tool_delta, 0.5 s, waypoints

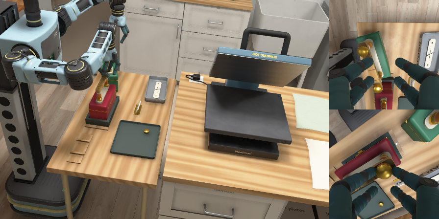R -191 882 1383, 0 100 0, 62 0 79, 23, tips 18 -19 131, 19 20 131, -19 19 130, -19 -19 131. L -175 829 1635, 0 100 0, 99 0 -13, 35, tips 18 26 131, 19 -25 131, -19 -25 131, -19 25 131. Base. Camera 1090, 5 61 79, 100 -9 0

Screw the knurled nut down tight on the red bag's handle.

R502494500500500539481t500516494i500476490m500478492r500522492 L500500500t500499500i500500500m500500500r500500500 B500500500
